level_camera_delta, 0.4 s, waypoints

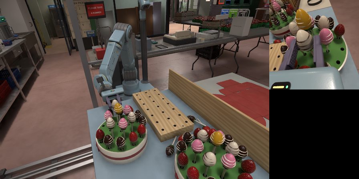R -129 377 531, 34 15 -93, -94 0 -35, 33. Base. Camera 556, -4 50 87, 100 7 0

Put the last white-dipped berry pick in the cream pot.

R500527500500499501499 B500500500
